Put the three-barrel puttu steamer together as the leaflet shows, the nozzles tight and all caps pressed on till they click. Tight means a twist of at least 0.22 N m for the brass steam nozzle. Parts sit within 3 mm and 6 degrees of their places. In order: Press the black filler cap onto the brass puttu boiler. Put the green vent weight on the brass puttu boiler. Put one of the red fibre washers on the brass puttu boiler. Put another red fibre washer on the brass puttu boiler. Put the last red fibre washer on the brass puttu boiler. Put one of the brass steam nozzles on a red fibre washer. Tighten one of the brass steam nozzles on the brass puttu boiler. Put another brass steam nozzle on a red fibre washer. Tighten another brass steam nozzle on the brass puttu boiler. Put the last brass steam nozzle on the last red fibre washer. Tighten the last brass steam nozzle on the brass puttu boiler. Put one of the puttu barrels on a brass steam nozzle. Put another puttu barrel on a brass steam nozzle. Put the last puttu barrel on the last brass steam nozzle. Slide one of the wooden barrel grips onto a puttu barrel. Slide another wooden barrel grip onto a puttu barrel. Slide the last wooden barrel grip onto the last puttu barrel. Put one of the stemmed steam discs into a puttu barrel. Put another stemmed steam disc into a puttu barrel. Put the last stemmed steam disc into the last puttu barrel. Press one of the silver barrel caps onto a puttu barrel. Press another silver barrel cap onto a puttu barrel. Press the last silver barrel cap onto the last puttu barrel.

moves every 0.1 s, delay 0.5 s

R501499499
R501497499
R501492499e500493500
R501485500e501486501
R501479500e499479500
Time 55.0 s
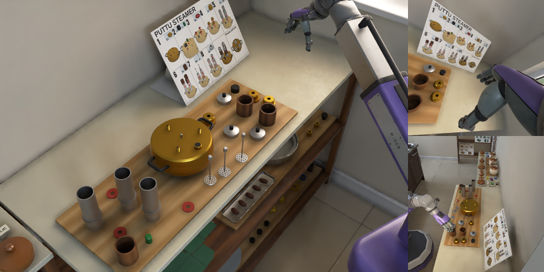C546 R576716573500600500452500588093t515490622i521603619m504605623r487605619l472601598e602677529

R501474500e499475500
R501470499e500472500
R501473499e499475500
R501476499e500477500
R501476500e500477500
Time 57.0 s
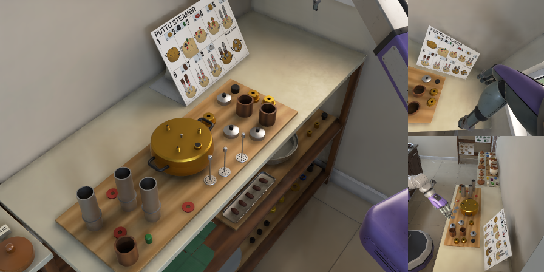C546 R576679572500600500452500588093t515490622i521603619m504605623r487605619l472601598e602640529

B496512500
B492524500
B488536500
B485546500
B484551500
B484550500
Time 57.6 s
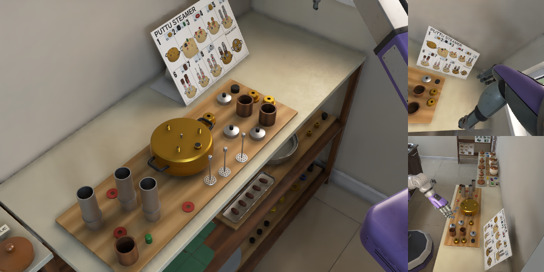C546 R575679572500600500452500588093t515490622i521603619m504605623r487605619l472601598e600640528

B485546500
B487539500
B491528500
B495515500
hold
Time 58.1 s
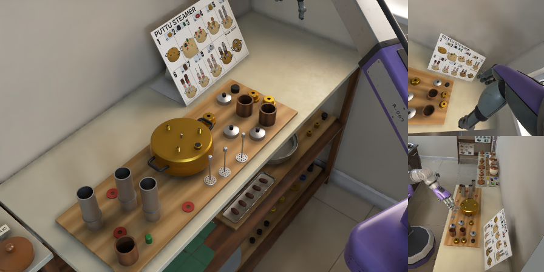C546 R561679556500600500452500587093t515490622i521603619m504605623r487605619l472601598e587640513

hold
hold
hold
hold
hold
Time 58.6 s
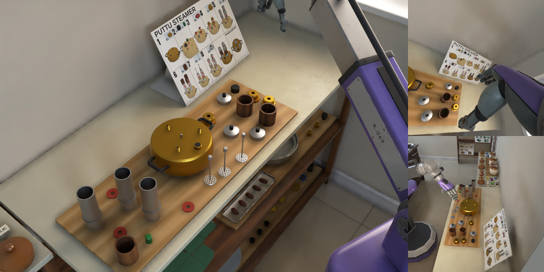C546 R548679542500600500452500588093t515490622i521603619m504605623r487605619l472601598e574640500

hold
hold
Ri501500500r500490503l500497501
Ri502500500m501500500r500466500l501481506
Ri502500500m502500500r502439482l505453501
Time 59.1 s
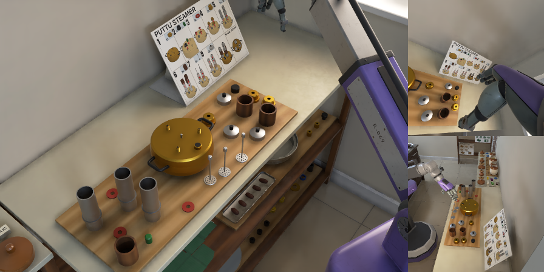C546 R548679543500600500452500588093t515490622i521603619m504605623r487605619l472601598e574640500

Rm502500500r503440460l509439479
Rr505465464l509454470
Rr503488479l506479475
Rr500497494l503495490
Rt500501500m500499500r500498493l502498493
R500499501t500504500i500497501m500496500
R499499504t500508500i500493502m500493500
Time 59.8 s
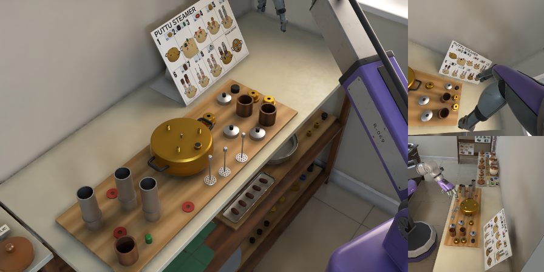C546 R548679543500600500452500588093t515490622i523603619m506605623r490538595l477544593e574640500

R496508512t500510500i500491503m500490500
R493522520500501500500t500511500i500493502m500489500
R490535527500502500500t500511500i500493502m500489500
R488543531500503500500t500511500i500492501m500489500
R487547534500503500500t500509500i500491501m500489500
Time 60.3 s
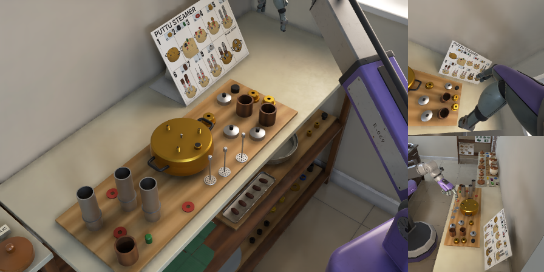C546 R548679543500600500452500588093t515492622i523603619m506604623r491532580l482532572e574640500

R487549534501503500500t500507500i500490500m500495500
R488549533501503501500t500505500i500494500m500495500
R488549532501504501500t500504500i500495500m500496500
R488549532501504500500t500497500m500498500
R488550531501504500500t501511498i500490500m500490498r500499497l501500498
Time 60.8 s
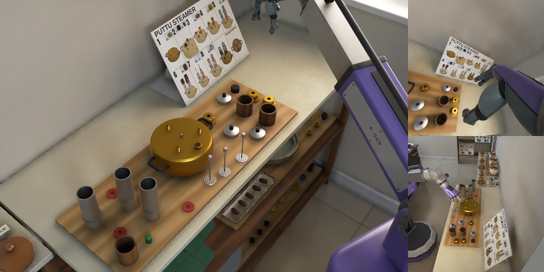C546 R544691553500600499453501589066t515508622i523590623m506587623r491532578l482532571e569649509

R489551530501504500500t500498500i500498500m500499500r500500499l501500500
R490552528501504501500t500501500
R491553526501504501500r500500501
R491554524501503500500l500500501
R492554520501503500500
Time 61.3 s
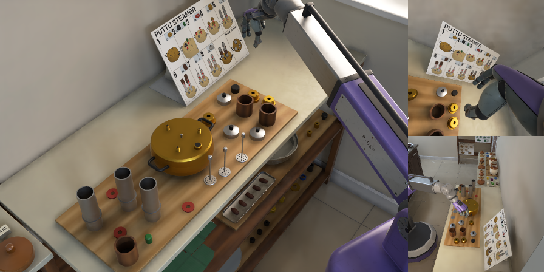C546 R537716570500600499459501591049t515515622i523580623m506579623r491532578l482532571e562670524

R494553517501503500500
R496550513
R497547510501502500500
R498541506
R499534504
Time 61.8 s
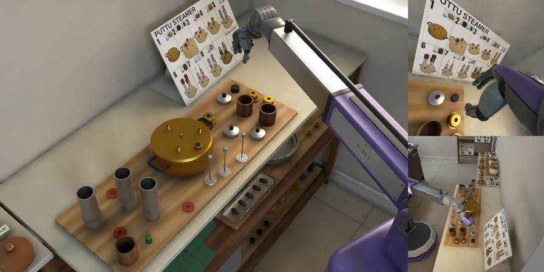C546 R531742584500600499464501593045t515517622i523578623m506577623r491531578l482532570e555693536

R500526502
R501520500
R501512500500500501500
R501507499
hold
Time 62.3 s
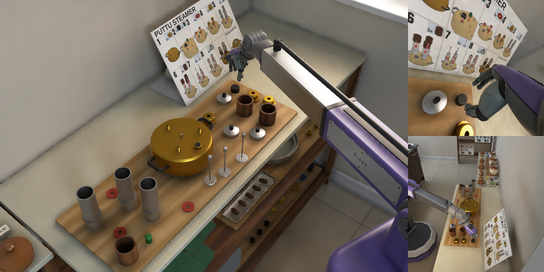C546 R528767590500600500468500595045t515517622i523578623m506578623r491531578l481532571e551714542

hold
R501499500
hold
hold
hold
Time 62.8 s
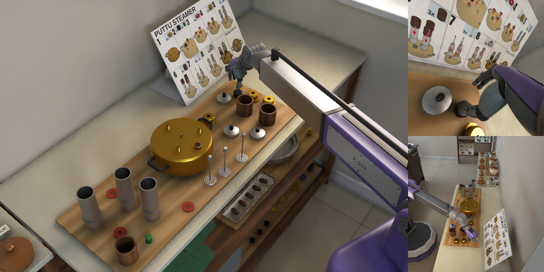C546 R528776591500600500468500595045t515517622i523578623m506578623r491531578l481532571e551723543

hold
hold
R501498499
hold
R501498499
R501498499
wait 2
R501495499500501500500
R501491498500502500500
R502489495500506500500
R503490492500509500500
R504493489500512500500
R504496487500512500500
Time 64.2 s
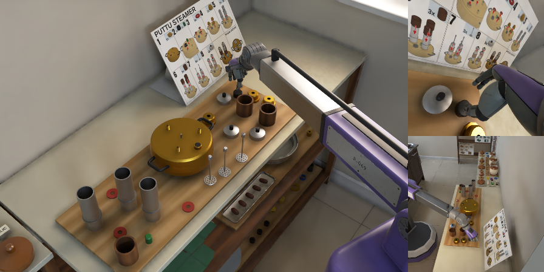C546 R528776591500600500468500595045t515517622i523578623m506578623r491531578l481532571e551722543

R504499487500512499500
R504502489500510499500
R503506493500507500500
R502509495
R501508497500501500500
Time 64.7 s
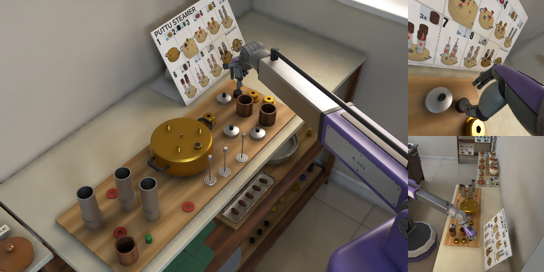C546 R529772587499600500483500598045t515517622i523578623m506578623r491531578l481532571e549719538

R501505499
R501502500
hold
hold
hold
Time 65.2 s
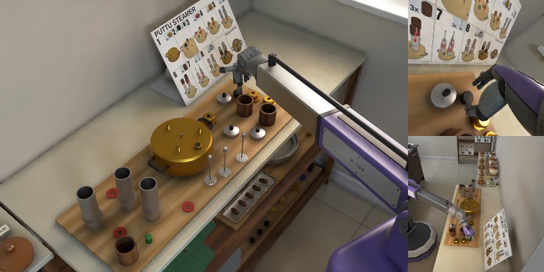C546 R530775584500600500493500600045t515517622i523578623m506578623r491531578l481532571e547721534

hold
R501504499
R501509500
R501512500
R501511500t500502500i500498500m500498500
R501508499t500505500i500495500m500494500
R501504499t499509500i500492500m500491500
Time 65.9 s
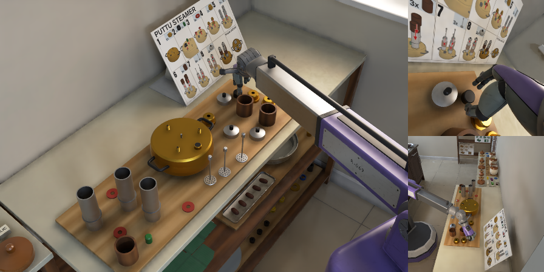C546 R530776584500600500493500600045t515517622i523578623m506578623r491531578l481532571e547723534

Rt499511500i500490500m500490500
Rt500511500i500489500m500495500
Rt500499500i500496500m500499500
Rt501505498i500498499m500496498r500500499l501500499
Rt501511496i499495499m500493498r500499496l502500497
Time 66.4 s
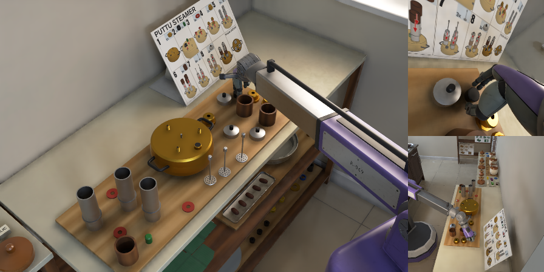C546 R530782584500600500493500600039t516520622i523574623m506574623r491531578l481532571e547727534

Rm500495498l502499496
Rt501513496i499494498m500493498r500499496l502499496
Ri499493499r500499496l502499496
R501498500t501513497m500492498r500499496l501499496
R501494500i499492499r500499496l501499496
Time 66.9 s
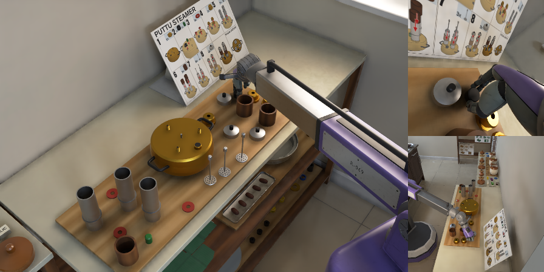C546 R530782584500600500493500600027t515525622i524568624m506568623r491531577l482532569e547728534

R500488499r500499496l501500496
R499478496t502514496r500499496
R497468491t502515496r500499496l500500498
R494461482500499500500r500499496l500500498
R489459471500498500500i499492498r500500496
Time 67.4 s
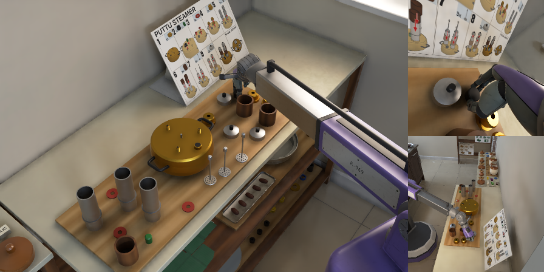C546 R530782584500600500493500600026t515526622i524568623m506567623r492529572l483530563e547728534

R484463461500495500500t501516495m500492497l500501499
R481470453500491500500t502517495i499491498m500491497r500500497l500501499
R479478450500488500500r500500497
R479484447499487500500
R478487447499487500500
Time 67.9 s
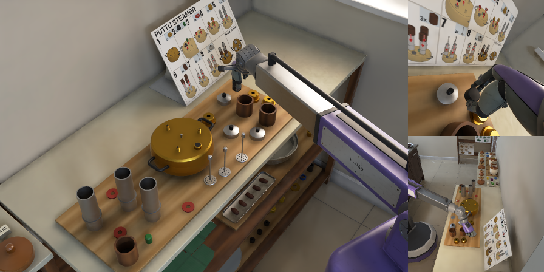C546 R528769579500600500492500600026t515526622i524567623m506567623r492528567l483530558e546718531

R478490446499487500500
R478493446499487500500
R478494445499486500500
R477495445499486501500
R478496446500487501500
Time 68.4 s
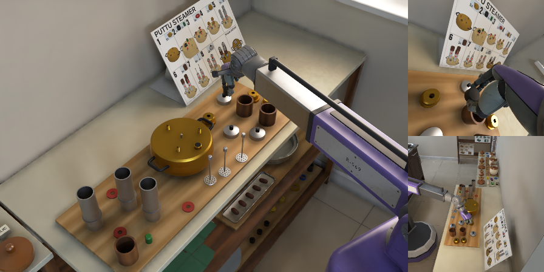C546 R518757556500600500476500597026t515526622i524567623m506567623r492528565l483531556e543706510

R479497447500488500500
R480497450499488500500
R481498454499489500500
R482498457499491501500
R485499463499493501500
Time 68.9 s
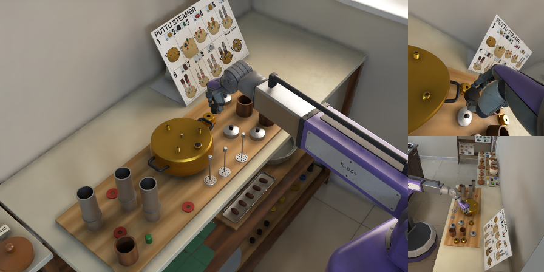C546 R507754529500600500455500589026t515526622i524567623m506567623r492528564l483531556e540703488

R488500469
R491502476499498500500
R494504484
R497505491500499500500
R500505496
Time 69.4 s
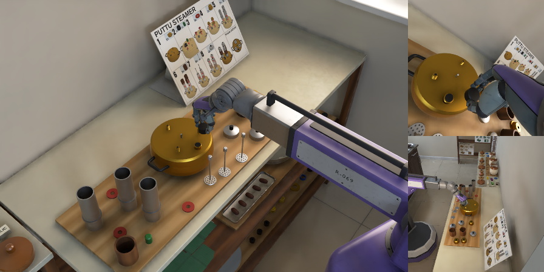C546 R498753505500600501440500580026t515526622i524567623m506567623r492528564l483531556e536702469

hold
R501501500
hold
hold
hold
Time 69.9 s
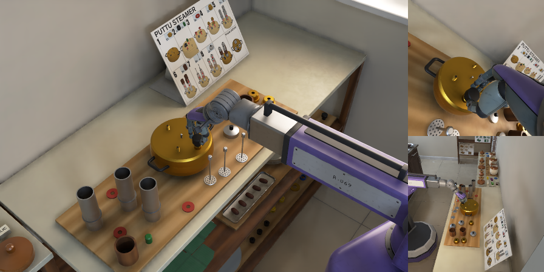C546 R494755496500600500437500578026t515526622i524567623m506567623r492528564l483531556e534704461

hold
R502501500501500500500t503525491i498487497m499488495r500501499l501500501
R502502500502500500500t504531488i497484496m499485494
R502504500t504531487
R501505500i497483495m500484494r500500498
R501506500
R501507500
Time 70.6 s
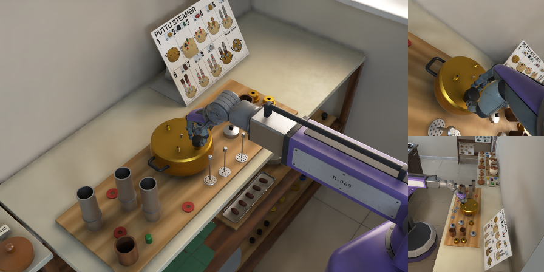C546 R494756496500600500437500578026t515526622i524567623m506567623r492528564l483531556e534705461

R502508500
R502508500
R501507500
R501506500
R501506500
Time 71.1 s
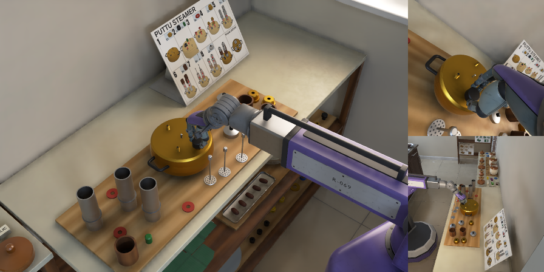C546 R494759496500600502437499578025t516527622i524567623m506566623r492529564l483531557e534707460

hold
R501505500t502530488
hold
hold
R501503500t501516495i499491498m500492497r500500499
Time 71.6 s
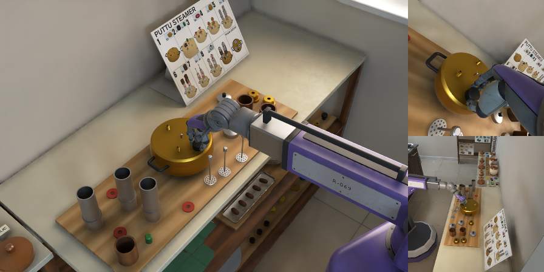C546 R494761496500600502437498578025t516527622i524567623m506566623r492529564l483531557e534709460

R501502500t501500500i500501500m500499500r500501500l499500500
R501501500t500499500m500501500r499500500l500500499
R501500500r500500499l501500500
R501498500t500500499i499500500m500501500r500499500l501500500
Rt500499500i500501500
Rt500496500i500505500m500505500r500500501l500500501
Rt500493500i500509500m500509499r499501506l500500506
Rt499493500m500509499l500499507
Rr500500506l499501507
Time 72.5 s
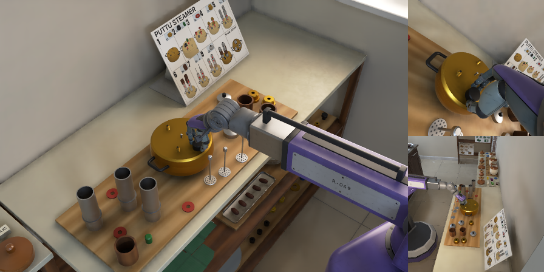C546 R494761496500600502437499578029t516525622i524569623m506568623r492529564l483531556e534709460

Rt500498500i500501500m500502500r500502507l500500504
hold
R501498500r499502505l500501506
R501493500m500499500l500502506
R501487499t500502500i500498500
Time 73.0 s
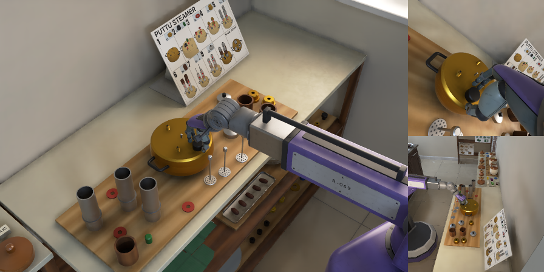C546 R494761496500600502437499578045t515518622i523578623m506578623r492529570l483530562e534709460

R501475499t500505500i500495500m500495500l500501502
R500465496t500504500i500495500
R494460485t500504500i500494500m500495500
R488463472500501500500t500503500m500496500
R481473459500502500500t500503500
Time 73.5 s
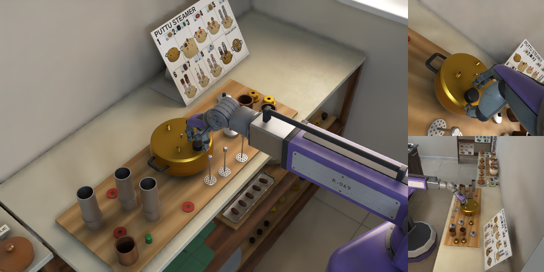C546 R494759496500600502437499578046t515517622i523578623m506578623r491531578l482532569e534707460

R477483451499503500500i500498500
R475489448499504500500t500510498i500494499m500495499r500499496l500500499
R476490448499505500500t499501500i500501500m501500500r500500499l500500501
R475489447499505500500
R475489447499504501500
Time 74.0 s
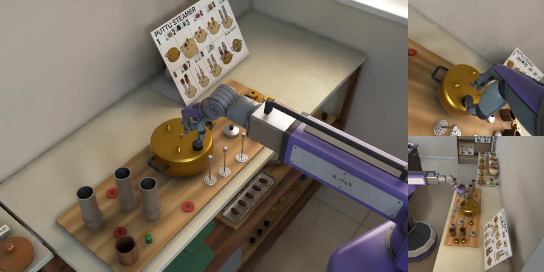C546 R490744489500600502438499578034t516522622i523571623m506572623r491532579l482532570e532696455

R475489448499504501500m500501500
R476490449499504500500
R475490449499504500500
R475491449499504500500
R477498451499504501500
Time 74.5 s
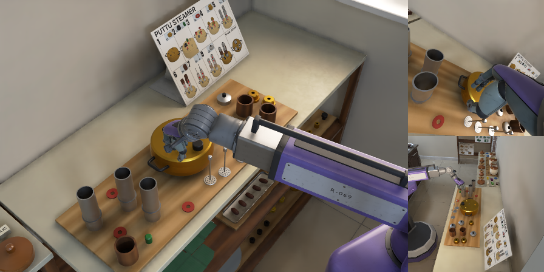C546 R478738463501600501444499583030t515525622i523570623m507570623r491532578l482532570e521691434

R480509456
R486528468499501500500
R492544482
R497553492
R499552496
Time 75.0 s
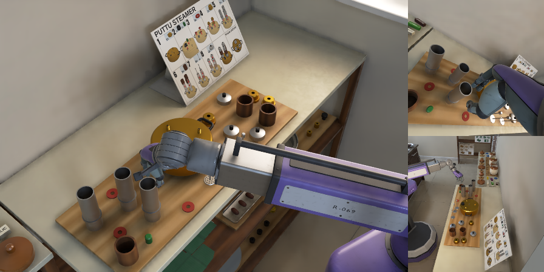C546 R465734435500600501451499587031t515524622i523571623m507571623r491532578l482532570e507687408

R500547498
R500542499
R501536500
R501529500
R501521500
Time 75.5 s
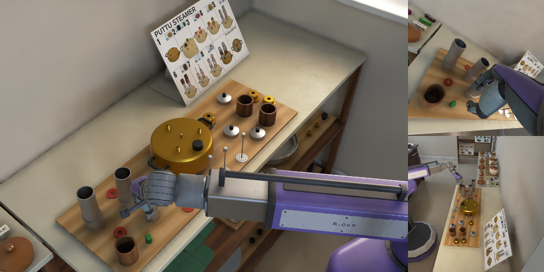C546 R460754425500600500452500588031t515524622i523571623m507571623r491532578l482532570e502703400

R501516500
R501510501
R501506501
hold
hold
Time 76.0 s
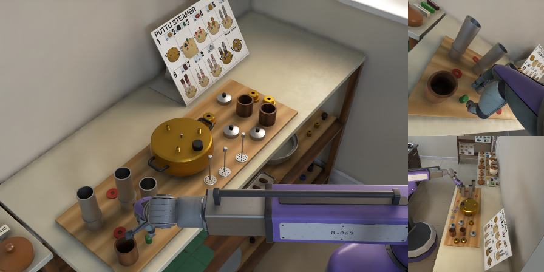C546 R460771425500600500452500588031t515524622i523571623m507571623r491532578l482532570e502716400

hold
hold
hold
R501502500
R500505500
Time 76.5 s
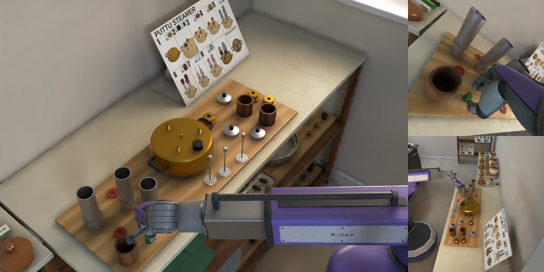C546 R460775425500600500452500588031t515524622i523571623m507571623r491532578l482532570e502720400

R500510500
R500512500
R501511500
R501508500t500502500i500497500m500499500
R501505500t500505500i500493500m500496500
R501502500t500509500m500492500
Rt500510500i500493499m500490500
Rt500504500i500494499m500496500
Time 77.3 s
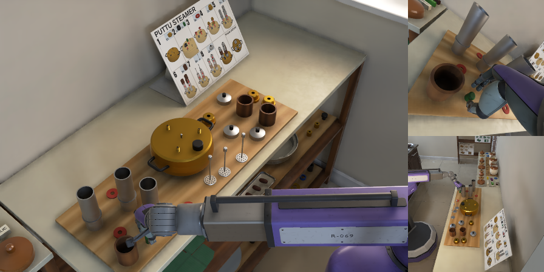C546 R460779425500600500452500588031t515524622i523571623m507571623r491532578l482532570e501724400

Rm500498500
Rt501504498i500499500
Rt501509497i500498500m499496499r500499496l501500497
Rm499496498l501499496
Ri499496499m500494498r500499496l502499496
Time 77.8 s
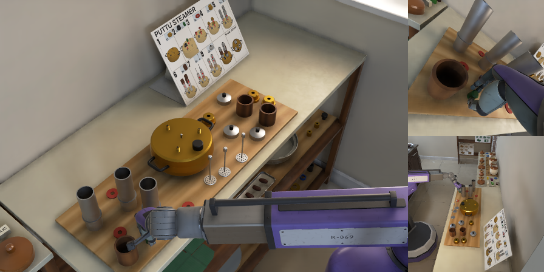C546 R460781425500600500452500588015t515532622i523562623m507563623r491532578l482532570e501726400

Rr500499496l501499496
Rr500499496l501500496
Rr500499496l501499496
Rt500508497r500499496l501500496
R501499501r500499496
